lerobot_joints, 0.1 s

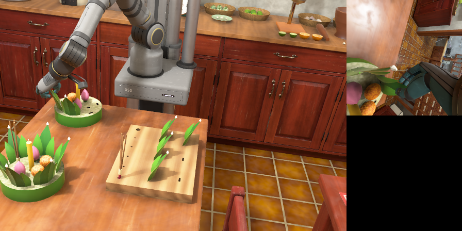R joints 36 35 21 94 -57 71 49, 405 -250 102, -69 -15 -71, 50 -81 -32, 14, tips 12 26 104, 18 53 105, 3 53 106. Torso joints 513. Camera 1451 230 678, -87 -6 -49, -12 99 9
{"j1.pos": 35.7, "j2.pos": 34.5, "j3.pos": 21.1, "j4.pos": 93.9, "j5.pos": -56.8, "j6.pos": 71.2, "j7.pos": 48.8, "grip.pos": 17, "thumb_x.pos": 12.4, "thumb_y.pos": 26.0, "thumb_z.pos": 104.1, "index_x.pos": 18.1, "index_y.pos": 52.5, "index_z.pos": 105.2, "middle_x.pos": 3.2, "middle_y.pos": 52.5, "middle_z.pos": 105.5, "t1.pos": 513.0}

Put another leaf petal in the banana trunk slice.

{"j1.pos": 35.7, "j2.pos": 31.8, "j3.pos": 22.3, "j4.pos": 92.0, "j5.pos": -56.2, "j6.pos": 72.1, "j7.pos": 42.6, "grip.pos": 21, "thumb_x.pos": 12.4, "thumb_y.pos": 24.0, "thumb_z.pos": 104.1, "index_x.pos": 18.1, "index_y.pos": 54.5, "index_z.pos": 105.2, "middle_x.pos": 3.2, "middle_y.pos": 54.5, "middle_z.pos": 105.5, "t1.pos": 513.0}
